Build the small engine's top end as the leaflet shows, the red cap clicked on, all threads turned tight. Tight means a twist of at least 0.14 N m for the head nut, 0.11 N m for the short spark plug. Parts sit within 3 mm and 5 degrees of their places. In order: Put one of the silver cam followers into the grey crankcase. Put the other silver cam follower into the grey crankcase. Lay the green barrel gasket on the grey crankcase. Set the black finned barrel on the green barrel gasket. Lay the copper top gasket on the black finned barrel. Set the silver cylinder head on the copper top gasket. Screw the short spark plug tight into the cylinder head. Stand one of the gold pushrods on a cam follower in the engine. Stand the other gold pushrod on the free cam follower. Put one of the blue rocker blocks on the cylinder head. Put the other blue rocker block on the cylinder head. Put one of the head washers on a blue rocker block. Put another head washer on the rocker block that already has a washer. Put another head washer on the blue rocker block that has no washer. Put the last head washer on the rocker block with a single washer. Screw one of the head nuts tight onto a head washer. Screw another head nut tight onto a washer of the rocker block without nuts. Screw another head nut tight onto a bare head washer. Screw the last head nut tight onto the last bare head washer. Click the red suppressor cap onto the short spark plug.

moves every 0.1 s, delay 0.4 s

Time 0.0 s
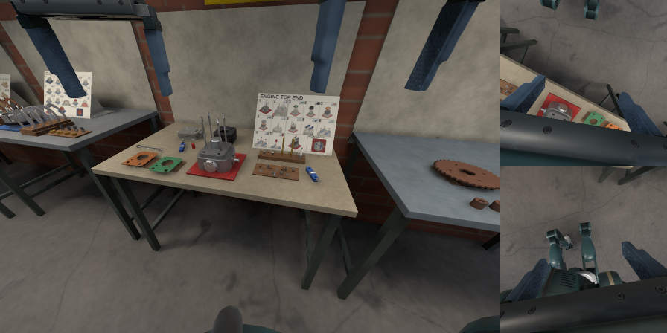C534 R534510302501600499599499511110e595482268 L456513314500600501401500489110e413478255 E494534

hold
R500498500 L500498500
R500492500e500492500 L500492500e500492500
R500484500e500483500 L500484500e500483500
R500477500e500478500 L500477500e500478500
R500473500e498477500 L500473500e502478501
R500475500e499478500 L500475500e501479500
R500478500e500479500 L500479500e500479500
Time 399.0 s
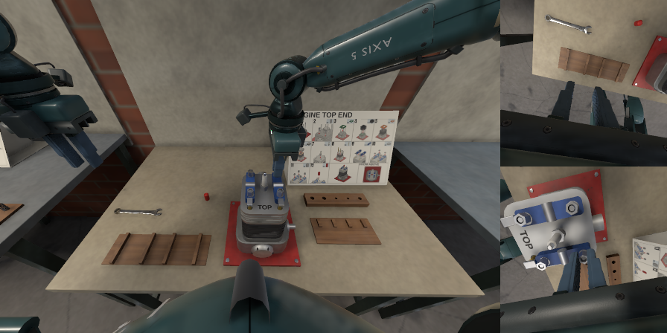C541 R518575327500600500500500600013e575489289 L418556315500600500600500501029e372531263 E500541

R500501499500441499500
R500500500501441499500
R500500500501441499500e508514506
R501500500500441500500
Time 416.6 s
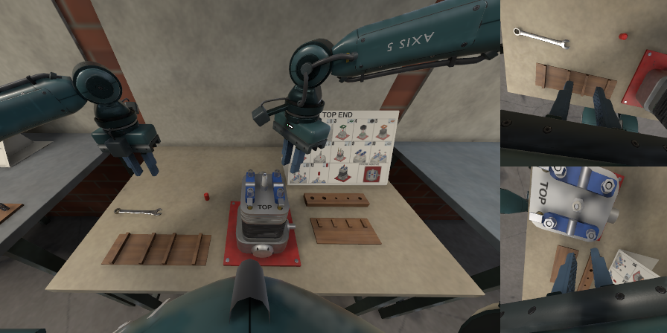C541 R530567325500600500451500587023e594493283 L437579332500600500600500500032e383536282 E500541

R553486490 L523539521501501500500
R553486490 L521540519
R552489490e529528473 L518542516
R549493491 L514542513
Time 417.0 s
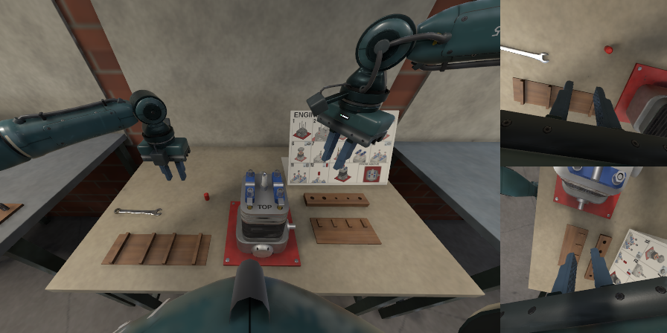C541 R552561320499600500451499587023e613500271 L448595342500600500600500500032e393541293 E500541

R538500493 L509535508
R524504496 L504526504
R511504498 L500514501
hold
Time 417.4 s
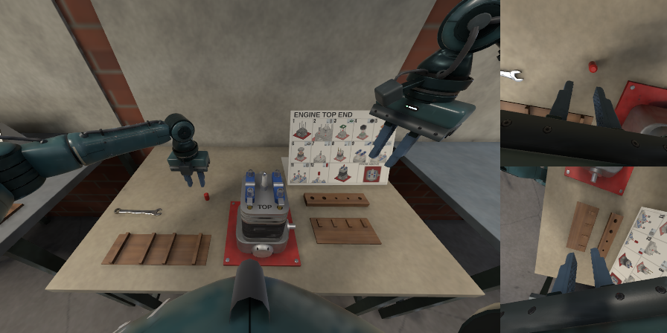C541 R574556316499600500450499587023e625512259 L457612350500600500600500499032e402550299 E500541

hold
hold
hold
hold
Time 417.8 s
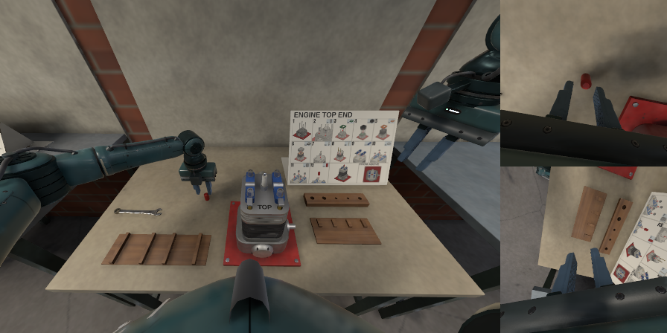C541 R583557315499600500450499587023e628516256 L459622351500600500600500499032e404553300 E500541

hold
L501499500
hold
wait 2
L502507500
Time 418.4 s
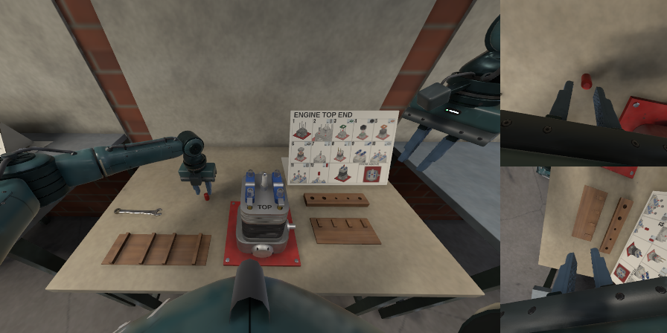C541 R583557315500600500450500587023e628516256 L459621351500600501600500499032e404553300 E500541

L504514500499500501500
L503519500
L501519500
L500517500
L500513500
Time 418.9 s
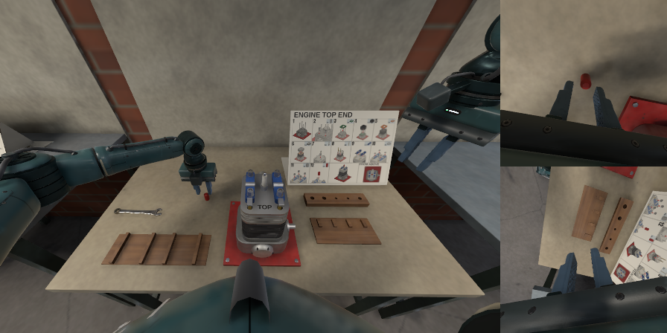C541 R582557315500600500450500587023e628516256 L460624351500600500600500499032e406555300 E500541

L500507500
hold
hold
hold
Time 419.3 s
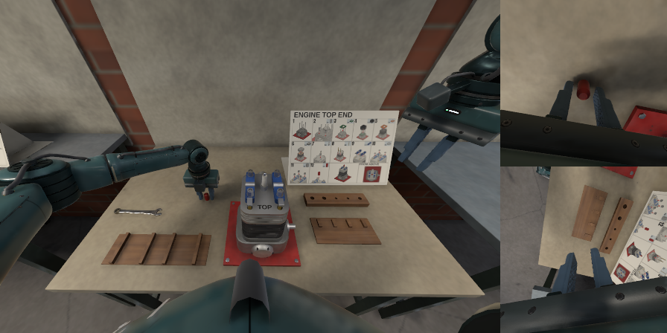C541 R582557315500600500450500587023e628516256 L460631351500600500600500499032e407558300 E500541

L499503500
L499505500
L499506500500500500500
L499504500
L499503500500500500468
L499502500
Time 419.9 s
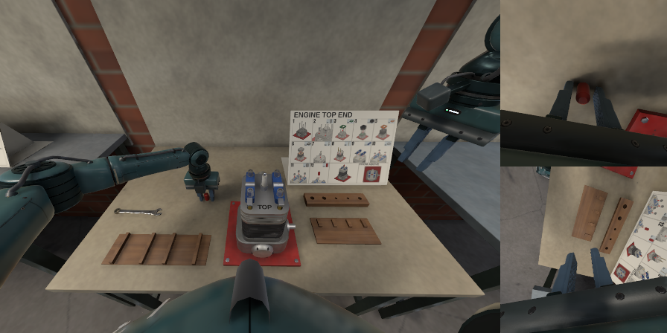C541 R582557315500600500450500587023e628516256 L460632351500600500600500499032e407558301 E500541

hold
hold
L501501500
hold
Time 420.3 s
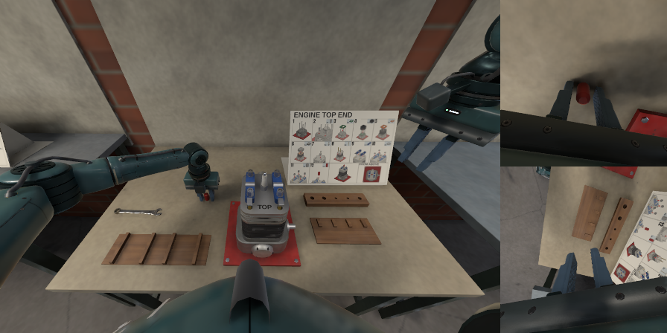C541 R582557315500600500450500587023e628516256 L460631351500600500600500499023e407558300 E500541

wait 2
L500491500
L501479500500501500500
L501465500500505500500
L503456499499510500500
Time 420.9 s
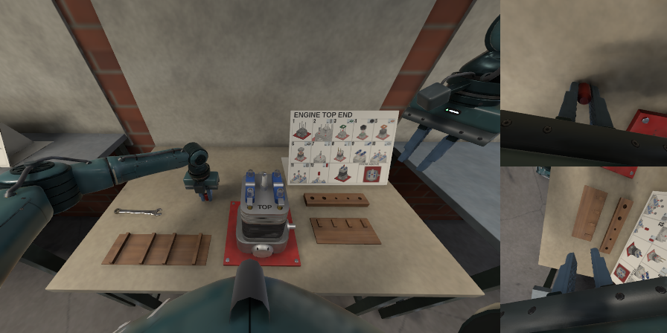C541 R582557315500600500450500587023e628516256 L460631351500600500600500499017e407558300 E500541

L506450497499513500500
L509448495500513500500
L512449493500513500500e501475503
L516451490499513500500e504474504
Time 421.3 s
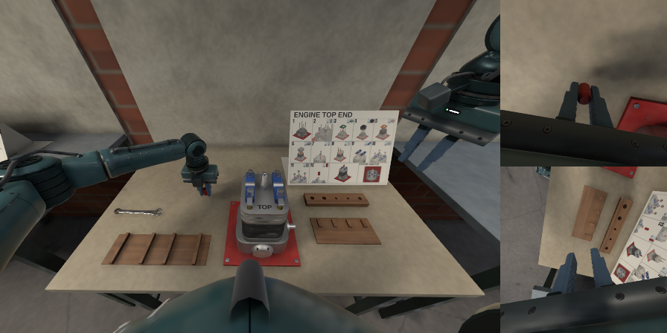C541 R582557315500600500450500587023e628516256 L460618351500600500600500491017e405553300 E500541

L522453487499513500500
L526456484499513500500
L530460481500514500500
L532464480500513499500
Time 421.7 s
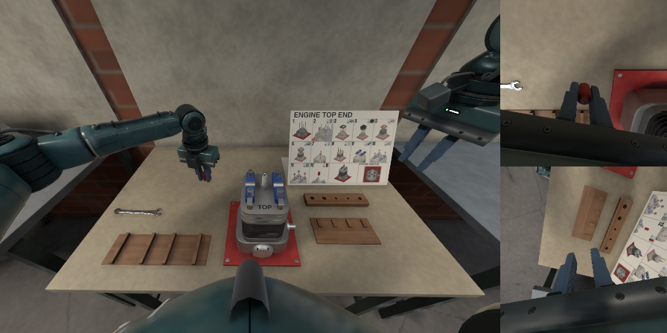C541 R583557315500600500450500587023e628515256 L466594347500600500595500470017e405542301 E500541

L530471482500511499500
L527478483499509500500
L526481483499509500500
L529480482500510500500e520485505
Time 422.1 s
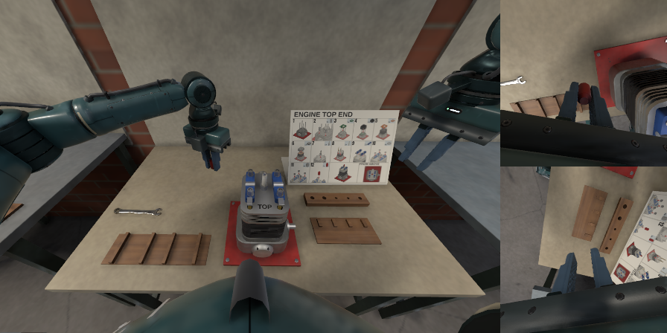C541 R582556315500600500450500587023e628516256 L479577339500600500588500452017e411534304 E500541

L534478479500511500500
L538477476500512500500
L539479475500511499500
L536482476500508499500
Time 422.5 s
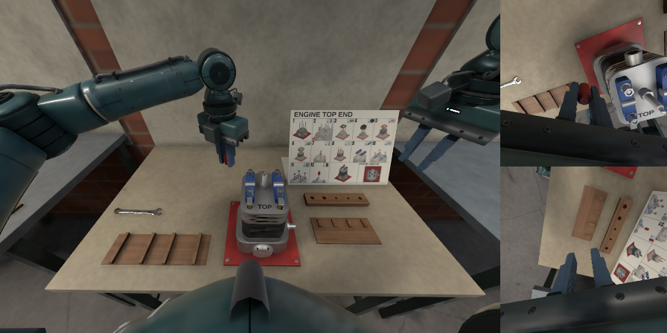C541 R582557315500600500450500587023e628516256 L489570332500600500581500441017e419529307 E500541

L527491482
L517499489499501500500
L508502496
hold
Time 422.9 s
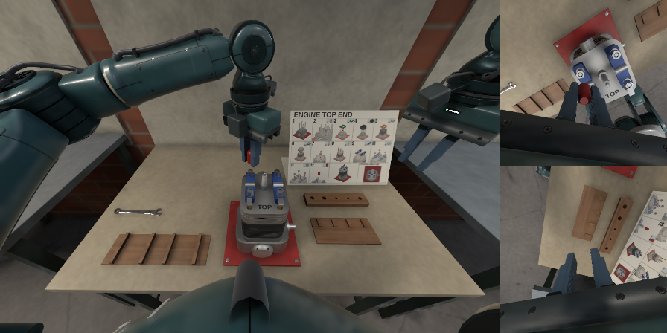C541 R582557315500600500450500587023e628516256 L505561322500600500571500429017e432524309 E500541

L500501500
hold
hold
hold
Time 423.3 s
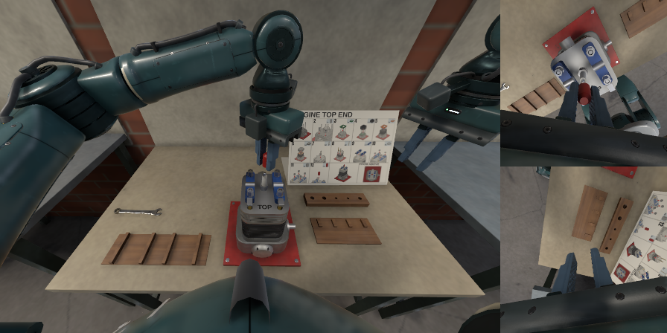C541 R582557315500600500450500587023e628516256 L509561319500600499570499429017e437524309 E500541

L500507501501500500500
L500514501e497502500
L500514500501500500500e497502500
L500509500e499504501
L500508500
L500507500
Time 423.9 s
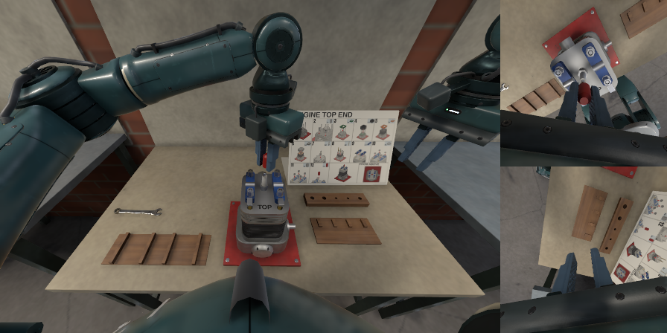C541 R582557315500600500450500587023e628516256 L509563319500600500570500429017e436524309 E500541

L500507500
hold
hold
hold
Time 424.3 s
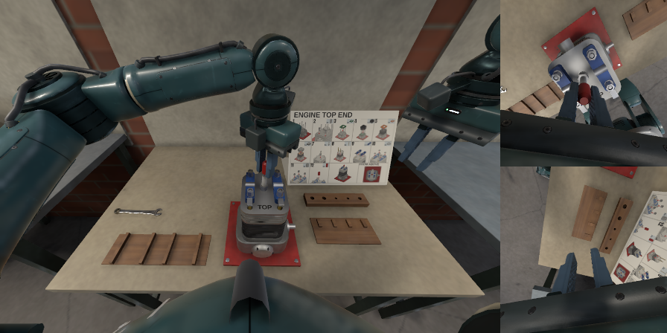C541 R582557315500600500450500587023e628516256 L509566319500600501570500429017e436526310 E500541

L500506500
L500504500
L500503501
L501502500
L501502499
L500502499
L499502499
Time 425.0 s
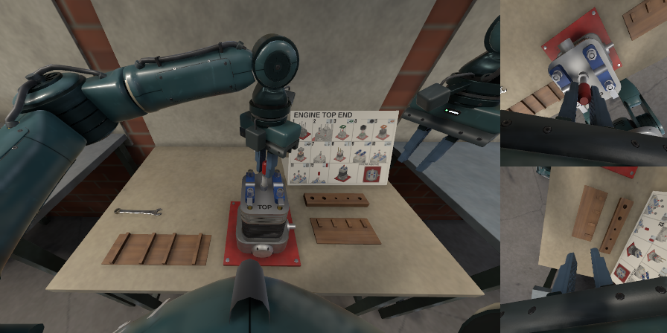C541 R583557315500600500450500587023e628516256 L509566319500600501570500429017e436526310 E500541

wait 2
L499502500
L498502500
L499502501
hold
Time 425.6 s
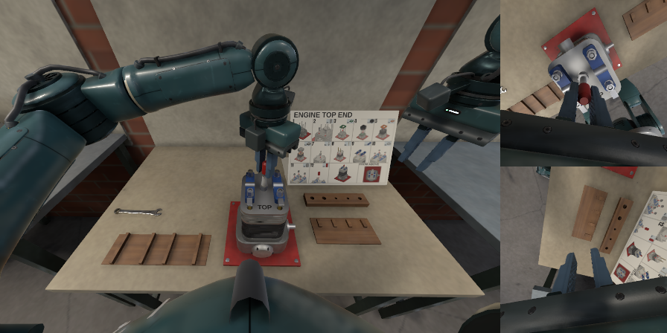C541 R582557315500600500450500587023e628516256 L509566319501600501570500429017e435526310 E500541

L500502502
L501503502
L502502501
hold
L503502500
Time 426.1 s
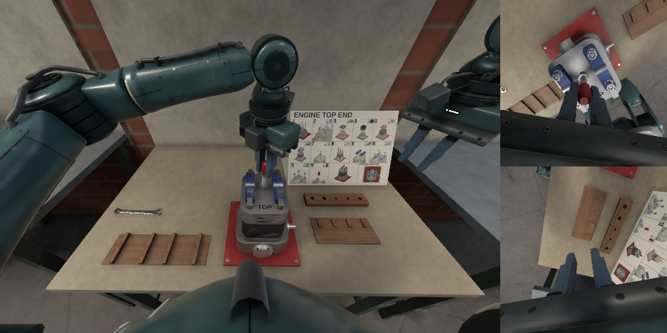C541 R582557315500600500450500587023e628516256 L509566319500600500570500429017e435526310 E500541

L502502498
hold
L501502497
L500502497
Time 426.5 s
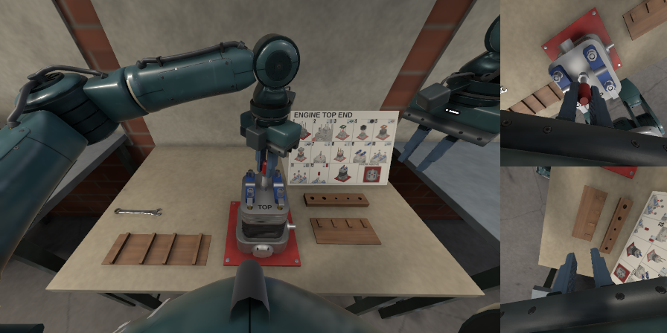C541 R583557315500600500450500587023e628516256 L510566320500600501570500429017e436526310 E500541

L499502497
L497502497
L497502498
L497502500
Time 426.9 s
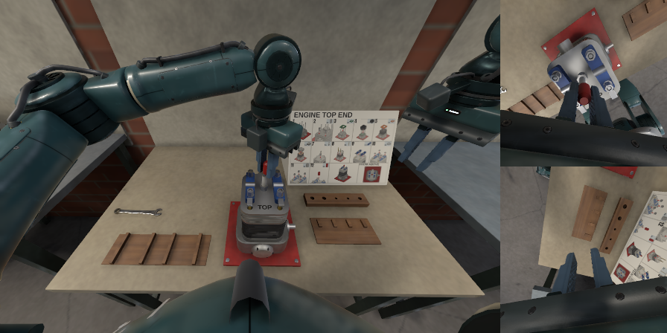C541 R582557315500600500450500587023e628516256 L510566319500600501570501429017e436526310 E500541

L498502501
L497502502
L497502503
L498502504
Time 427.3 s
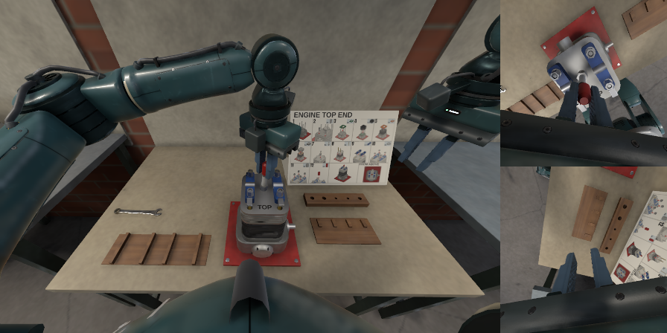C541 R582557315500600500450500587023e628516256 L509566318501600501570500429017e435526310 E500541

L500502501
L500502500
L500503500
hold
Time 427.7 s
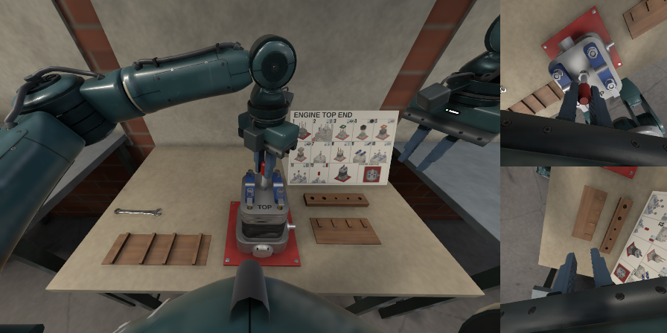C541 R582557315500600500450500587023e628516256 L509566319501600500570500429017e435526310 E500541

L499501500
L500502500
L500502500
L500502500
